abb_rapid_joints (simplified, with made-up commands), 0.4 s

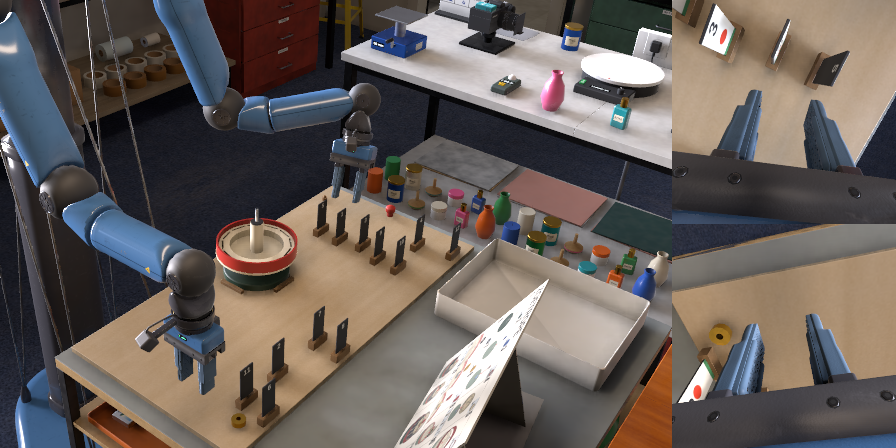R joints 4 29 66 0 -95 -94, 607 -249 82, 0 0 -100, -100 0 0, 40. L joints 35 13 92 20 -110 76, 456 391 103, 9 -33 -94, -97 -26 0, 41. Torso joints 830. Base. Camera 1367 -960 1066, -48 69 -54, 80 60 6
T_ROB_R: MoveAbsJ [3.6,28.9,66.4,0.1,-95.4,-93.7], v10, fine, tool0;
T_ROB_R: g_MoveTo 40.3;
T_ROB_L: MoveAbsJ [35.1,12.8,91.9,20.4,-110.4,76.0], v10, fine, tool0;
T_ROB_L: g_MoveTo 40.8;
Set_torso [829.6];
Set_base [0.0,0.0,0.0];

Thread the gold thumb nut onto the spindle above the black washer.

T_ROB_R: MoveAbsJ [3.6,28.5,67.2,0.1,-95.8,-93.7], v150, fine, tool0;
T_ROB_L: MoveAbsJ [35.3,12.6,92.3,20.4,-110.6,75.9], v150, fine, tool0;
Set_base [44.3,0.0,0.0];
